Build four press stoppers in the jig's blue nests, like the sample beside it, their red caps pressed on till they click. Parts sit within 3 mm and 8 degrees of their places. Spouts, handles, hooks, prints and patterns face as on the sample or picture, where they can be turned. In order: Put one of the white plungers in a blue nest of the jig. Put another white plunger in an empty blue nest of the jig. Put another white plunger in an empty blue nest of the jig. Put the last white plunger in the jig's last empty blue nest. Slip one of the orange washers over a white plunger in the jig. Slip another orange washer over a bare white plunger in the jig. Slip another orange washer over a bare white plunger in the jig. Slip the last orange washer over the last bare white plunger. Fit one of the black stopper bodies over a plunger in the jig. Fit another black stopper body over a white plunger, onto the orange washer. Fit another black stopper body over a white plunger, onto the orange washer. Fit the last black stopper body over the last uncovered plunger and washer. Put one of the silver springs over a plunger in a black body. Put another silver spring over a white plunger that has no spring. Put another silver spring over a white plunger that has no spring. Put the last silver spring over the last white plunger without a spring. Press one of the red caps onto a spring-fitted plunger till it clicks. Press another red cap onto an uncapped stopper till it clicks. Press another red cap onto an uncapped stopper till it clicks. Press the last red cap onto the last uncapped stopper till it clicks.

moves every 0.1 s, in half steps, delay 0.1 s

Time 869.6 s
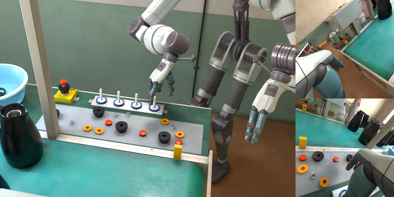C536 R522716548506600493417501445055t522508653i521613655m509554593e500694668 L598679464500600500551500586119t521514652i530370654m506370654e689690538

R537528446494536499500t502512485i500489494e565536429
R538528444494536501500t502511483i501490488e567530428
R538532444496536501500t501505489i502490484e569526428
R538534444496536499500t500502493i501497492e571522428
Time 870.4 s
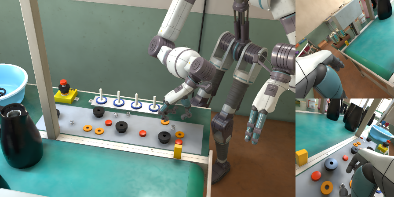C536 R537730525502599485400501494030t524524634i524593636m509554593e530704638 L598679464500600500551500586119t521514652i530370654m506370654e689690538

R523538464500522502500e538496454
R514524480500512502500e513494474
hold
hold
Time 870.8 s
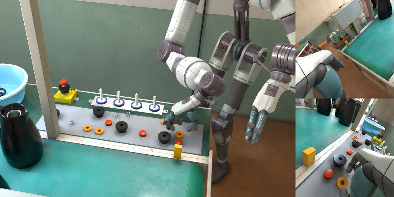C536 R541737518499599485400500508030t525523633i525593635m509554593e535703632 L598679464500600500551500586119t521514652i530370654m506370654e689690538

hold
R498508500e492496500
R496516497e486492499
R496520497e484492499
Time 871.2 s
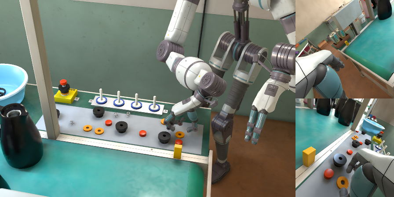C536 R541738518499599485400500508030t525523633i525593635m509554593e533702632 L598679464500600500551500586119t521514652i530370654m506370654e689690538

R500520500500500498500t499502500i500498500e486494499
R502516500t500505500i501495500e490498500
R500510500
Rt500504500i501495500
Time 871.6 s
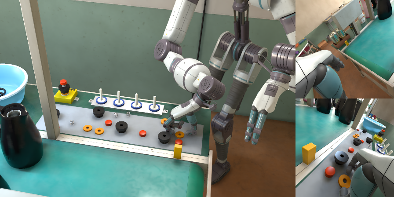C536 R541741518499599485400501508025t524526633i525590635m509554593e531702632 L598679464500600500551500586119t521514652i530370654m506370654e689690538

Rt500503500i500495500
R500500500t500503500i500495500
Rt500503500i500495500
Rt500503500i500499500
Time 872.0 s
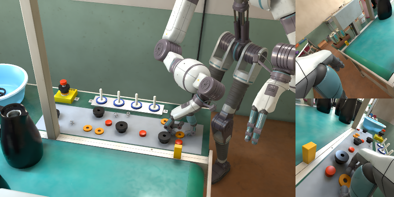C536 R541742518499599485400501508018t524530633i525584635m509554593e531702632 L598679464500600500551500586119t521514652i530370654m506370654e689690538

Rt500499500i500499500
Rt500502499i500497499m500500498
R500500500t500504498i501494498m500499496
R500492500
R498482502t500506498i501493498m500500496
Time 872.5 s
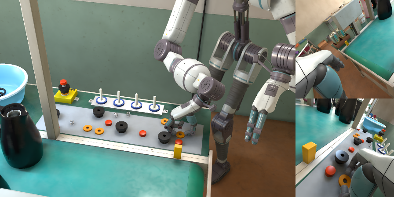C536 R541741518499599485400501508017t524531633i526583635m509553589e531702632 L598679464500600500551500586119t521514652i530370654m506370654e689690538

R491460513500498500500m500500496
R482442527500496500500i501492497m500500496
R468428549500494500500m500500496e450492535
R458426567500492500500e449498553
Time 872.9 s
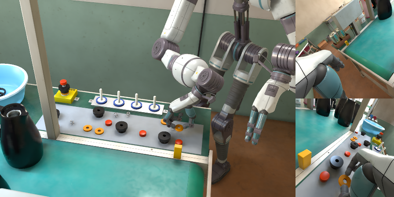C536 R537730524500599484400500505016t524532634i526582635m509553585e525701636 L598679464500600500551500586119t521514652i530370654m506370654e689690538

R452432578500490500500m500500496e492524574
R449440584502490500500e530542585
R448448590502490500500e519534587
R445454593500490500500i501494498m500501498e486516589
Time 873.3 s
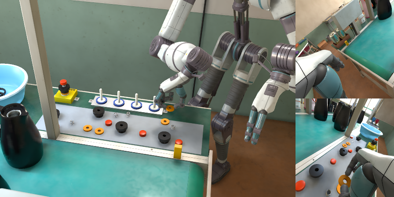C536 R527716541501599484400501498015t524532634i526582635m509553581e525706652 L598679464500600500551500586119t521514652i530370654m506370654e689690538

R440474596502488500500
R441492592502488500500
R455520571502492500500m500502499
R475542546500496500500e488498573
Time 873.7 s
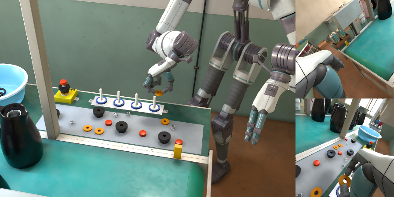C536 R515714559503599484401501490016t524532634i526582635m509555579e519707673 L598679464500600500551500586119t521514652i530370654m506370654e689690538

R490534520
R497514505
hold
hold
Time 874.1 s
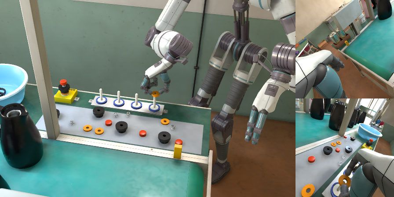C536 R514719562503599484401501489016t524532634i526582635m509556579e518707678 L598679464500600500551500586119t521514652i530370654m506370654e689690538

R498504500t501507497i502492497
R496510499t501512495i502487494m500499501
R498516500t502516493i503483492
R500516500
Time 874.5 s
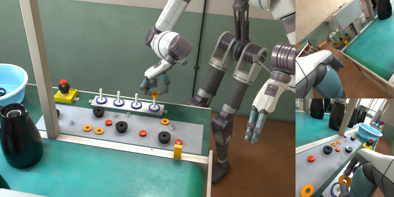C536 R513721562503599485401501490016t525533634i526581635m509555579e518707679 L598679464500600500551500586119t521514652i530370654m506370654e689690538

R500514500t501518493i503482492m500500499
R500510500
R500510500t502518493
R500514500
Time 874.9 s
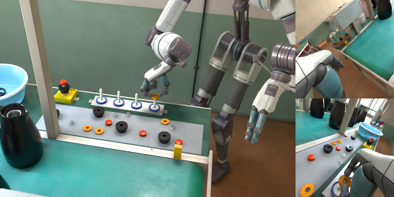C536 R513723562502599484401501490015t524533634i526580635m509555579e519707680 L598679464500600500551500586119t521514652i530370654m506370654e689690538

R500514500
R500512500
hold
R500504500
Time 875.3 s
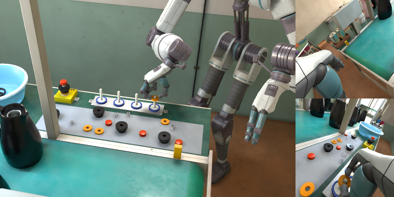C536 R513725562502599484401501490015t525533635i526580635m509555579e520707681 L598679464500600500551500586119t521514652i530370654m506370654e689690538

hold
hold
R502510500t502517492i503485494
R502520500t501514493i502488495
R500532500t501512494i502490496e500500510
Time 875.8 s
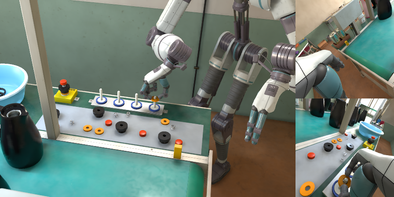C536 R513727562502599485401501490015t525533634i526580635m509555579e520708682 L598679464500600500551500586119t521514652i530370654m506370654e689690538

R500538498t501510495i501490496
R500540498i501491497
R500536500t501508496i501492497
R500530500
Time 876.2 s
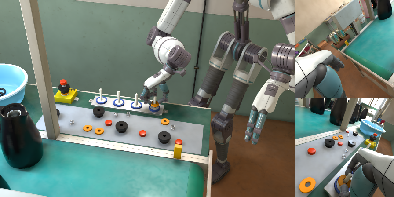C536 R513734562503599485401501489015t524533634i526581636m509555579e521708684 L598679464500600500551500586119t521514652i530370654m506370654e689690538

R500524500t501506497i501494498
Rt500502499i500498499
Rt500499500i500500501
Ri500501500
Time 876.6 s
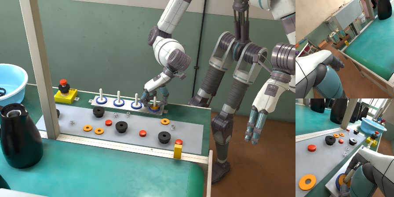C536 R513737562503599484401501489015t525533634i526581636m509555579e522708685 L598679464500600500551500586119t521514652i530370654m506370654e689690538

R498498500t500498500
Rt500498500i500501500
Rt500496500i500503500
Rt500494500i499508499m500499504
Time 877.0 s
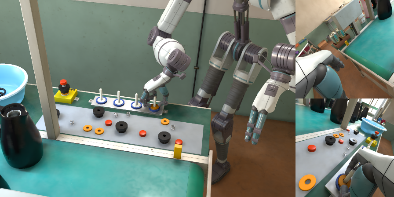C536 R513737562503599484401501489019t524530634i526583636m509555579e522708685 L598679464500600500551500586119t521514652i530370654m506370654e689690538

R500500500t500492502i499510500m500498508
Rt500495501i499508500m500499511
Rt500498499
R500494500m499501506
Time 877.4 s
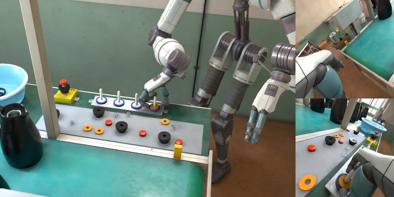C536 R513737562502599484401501490030t524523635i525593636m509554589e522708685 L598679464500600500551500586119t521514652i530370654m506370654e689690538

R500468500504500501500e487494485
R500440498508498502500m500500502e480490467
R504416489508498502500m500500501e478488447
R513414478510496500500m500500501e481490433
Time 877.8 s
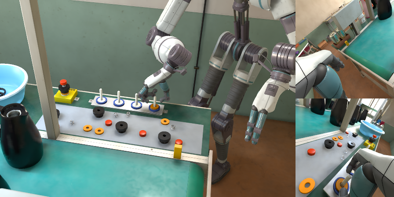C536 R513726561502599488401500489030t524524633i525593636m509554592e519707679 L598679464500600500551500586119t521514652i530370654m506370654e689690538

R528456452510490500500e493494423
R543510427510484502500e509498424
R550552420510482502500e519502432
R545564425508482502500e521502445
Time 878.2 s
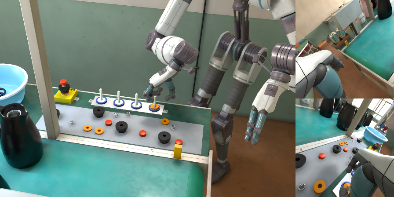C536 R521725549501600495402500479030t524524633i525593636m508554593e520706663 L598679464500600500551500586119t521514652i530370654m506370654e689690538

R536568444508486502500e520504461
R524560462506492501500e516502473
R512536482502496500500e508502489
hold
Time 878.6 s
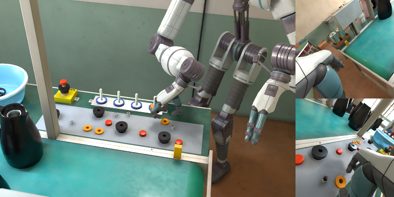C536 R527737540501600501404501473030t524524633i525593636m508554593e523706656 L598679464500600500551500586119t521514652i530370654m506370654e689690538

R500502500
hold
R498502500
R494508499
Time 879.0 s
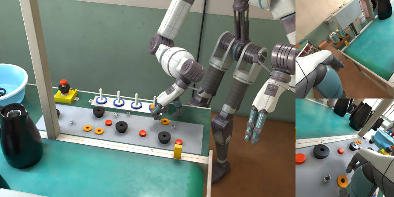C536 R527737540501600500404501472030t524524633i525593636m508554593e523707657 L598679464500600500551500586119t521514652i530370654m506370654e689690538

R491516496
R493520496
R496520499t500502500i500498499
R500518500t500505500i501495499
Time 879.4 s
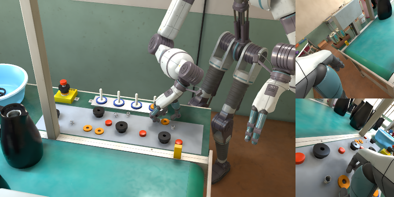C536 R525741540501600500404501473029t524524633i525593635m508554593e524707657 L598679464500600500551500586119t521514652i530370654m506370654e689690538

R502512500
Rt500505500i501495500
Ri500496500
Rt500503500i500496501
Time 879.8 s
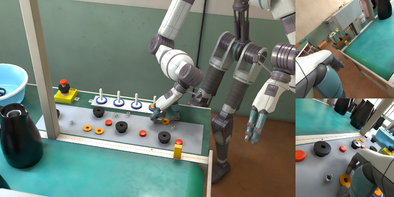C536 R525742540501600500404501472021t524529633i526587635m508554593e524707658 L598679464500600500551500586119t521514652i530370654m506370654e689690538

Ri500496500
Ri500499500
Rt500500499i500499499m500500499
Rt500501499i500498499m500500497
Rm500499496
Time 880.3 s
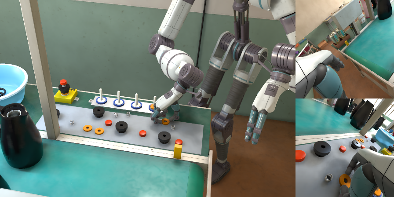C536 R525742540501600500404501472019t524530633i525584635m508554592e524707658 L598679464500600500551500586119t521514652i530370654m506370654e689690538

R500492500t500503499i500496499m500500496
R498482502m500500496
R491466504
R483452513t500503499m500500497e477490502
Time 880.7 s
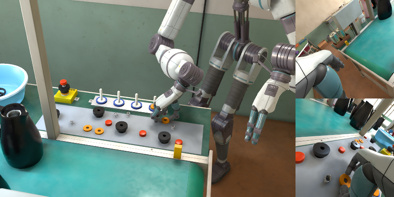C536 R525738540501600500404501472018t524531633i526584635m508554587e523707658 L598679464500600500551500586119t521514652i530370654m506370654e689690538

R466440526e463484513
R451436539500498500500i501496499
R440440547
R437446551502498500500t500504499i501495499m500501498
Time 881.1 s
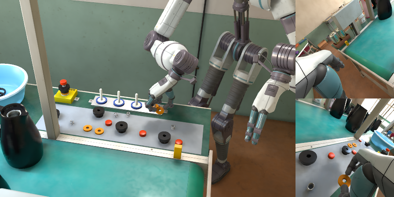C536 R515725547501600499404500472017t524532633i526583635m508554585e515704663 L598679464500600500551500586119t521514652i530370654m506370654e689690538

R434452554e454480548
R430458555t500505498i500494498m500501497e453476554
R428470557500498500500m500500497e455476560
R430482557t501506498i501493498m500500497e463478564
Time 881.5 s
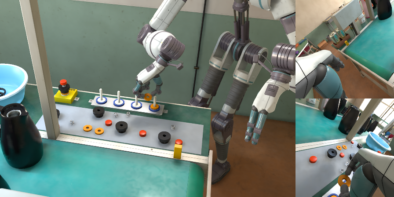C536 R501716559500600500404500470016t524533633i526583635m508555582e505699674 L598679464500600500551500586119t521514652i530370654m506370654e689690538

R444504546t500505499i501494498m500500497
R464520529i501493498
R483522513t500506498
R495510505t501504498i501496498
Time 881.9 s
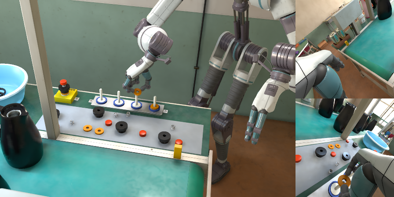C536 R492719566501600500405501470016t524533634i526582635m508555579e503697684 L598679464500600500551500586119t521514652i530370654m506370654e689690538

Rt500502499i500497499m500500501
Rm500500502
R500500500498500500500m500500503
R498506502487500495500
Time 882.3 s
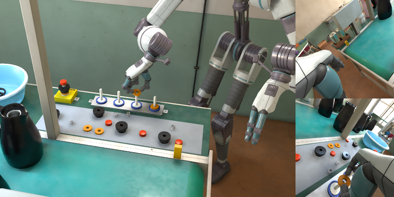C536 R492719566501600499405500470016t524533634i526582636m508555581e503697684 L598679464500600500551500586119t521514652i530370654m506370654e689690538

R495512505475500491500
R497514505479500494500t500502499
R499514504t500503499i501496498
R500518498t500502499m500500499
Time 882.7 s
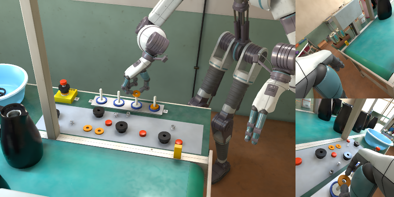C536 R492721566505599487405500470016t524533634i526582636m508555582e505699693 L598679464500600500551500586119t521514652i530370654m506370654e689690538

R500522498
R502530500e504500509
R502536500t500503498e504502511
R500540500t500504498i500495498m500500499
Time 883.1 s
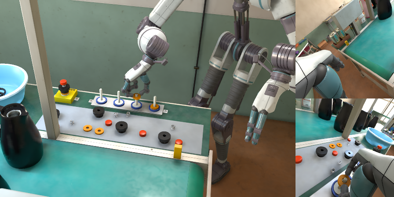C536 R492727566504599487405500470016t525532634i526583635m508555581e506699694 L598679464500600500551500586119t521514652i530370654m506370654e689690538

R500540500i501494498m500500498
R500538500t500505498i501493497
R500536498t500506498i501492497
R502532500
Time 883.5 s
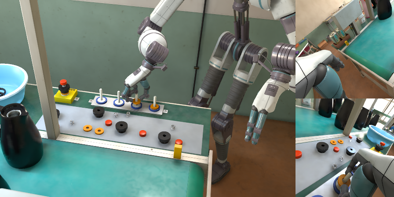C536 R492734566504599487405500470017t525532634i526583635m508555579e508700696 L598679464500600500551500586119t521514652i530370654m506370654e689690538

R502526498t500505498i501494498
Rt500502499i500498499
R500506500t500499500i500501500
R500500500
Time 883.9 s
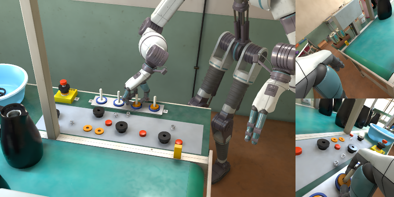C536 R492737566504599487405500470018t524532634i525584635m508555579e510701696 L598679464500600500551500586119t521514652i530370654m506370654e689690538

Rt500499500i500501500
Rt500498500i500502500
Rt500497500i499504500m500500502
Rt500493501i499507500m500499507
Rt500494500i499507500m500498509
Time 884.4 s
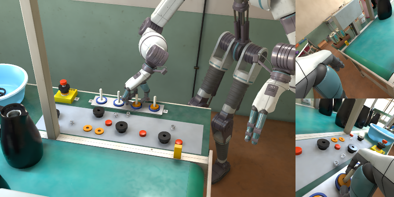C536 R492737566504599487405500470023t524528634i525588635m508555581e510701696 L598679464500600500551500586119t521514652i530370654m506370654e689690538

Rm500499509
Rm500500507
R500494500
R500466500e485492491
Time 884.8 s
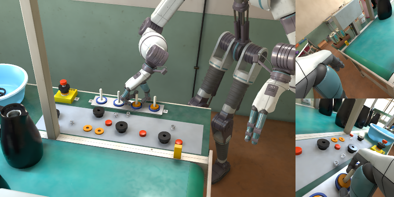C536 R492736566505599487405500470029t524524633i524593635m508554591e509701696 L598679464500600500551500586119t521514652i530370654m506370654e689690538

R498434498504500501500m500500501e475486481
R493408495e468482467
R484402487506496501500
R456426465506492501500
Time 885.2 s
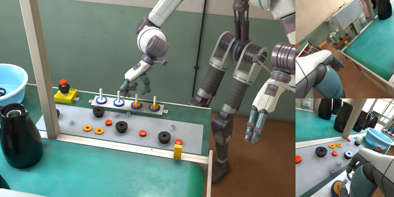C536 R490720565504599489405500469029t524524633i524593635m508554592e503697690 L598679464500600500551500586119t521514652i530370654m506370654e689690538

R426458442506488501500
R412494432506484501500e456468446
R408516431504484501500e458468453
R410528431502484502500e468472455
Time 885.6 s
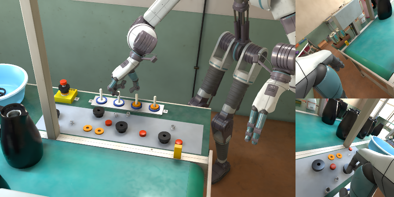C536 R473716552504600494409501460029t524524633i524593635m508554592e494691678 L598679464500600500551500586119t521514652i530370654m506370654e689690538

R414536432502484502500e474476454
R413542434502484502500
R415550436501484504500
R417554437501486504500
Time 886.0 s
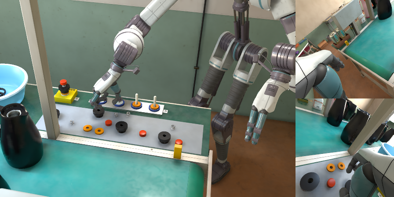C536 R455724538503600498414502449029t524524633i524593635m508554592e490686667 L598679464500600500551500586119t521514652i530370654m506370654e689690538

R420556439501486504500
R435556448501488504500e492480447
R452552464501492504500
R475532483
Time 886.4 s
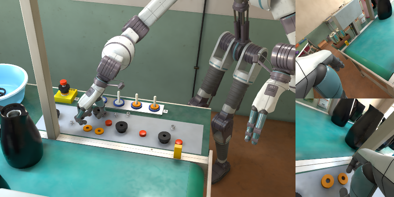C536 R441735527502600501419502442029t524524633i524593635m508554592e488682655 L598679464500600500551500586119t521514652i530370654m506370654e689690538

R491512494
hold
hold
hold
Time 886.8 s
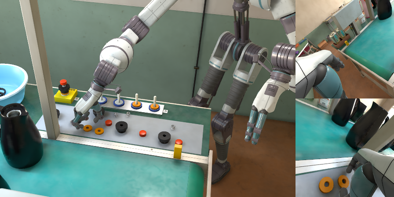C536 R440737526501600500419501442029t524524633i524593635m508554592e489682654 L598679464500600500551500586119t521514652i530370654m506370654e689690538

hold
R500504500
hold
hold
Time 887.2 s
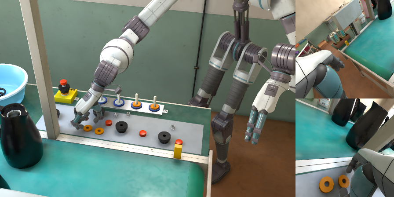C536 R440737526501600500419501442029t524524633i524593635m508554592e489682654 L598679464500600500551500586119t521514652i530370654m506370654e689690538

hold
R495508497
R491516496
R492520498
R496520501t500501500i500498500
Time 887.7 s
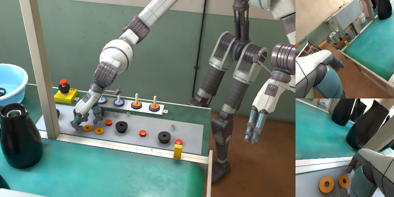C536 R439739526501600500419501442029t524524633i524593635m508554592e489682653 L598679464500600500551500586119t521514652i530370654m506370654e689690538

R500516500t500505500i501495500
R500510500
R500504500t500504500i501495500
Rt500503500i501495500
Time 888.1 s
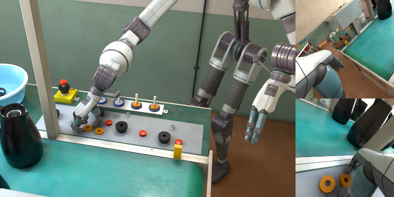C536 R439742526501600500419500442023t524528634i525588635m508554592e490683653 L598679464500600500551500586119t521514652i530370654m506370654e689690538

Ri500495500
Rt500503500i500495500
Rt500499499i500499500
Rt500501499i500498499m500500499
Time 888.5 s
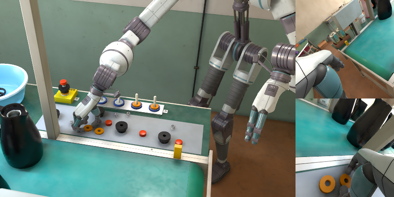C536 R439742526501600500419500442019t524529633i526584635m508554592e490683653 L598679464500600500551500586119t521514652i530370654m506370654e689690538

Rm500500497
Rt500504499i500497499m500500496
R500494500m500500496
R502484502i500497500m500500496
R508466512i501496499
R519454526m500501498
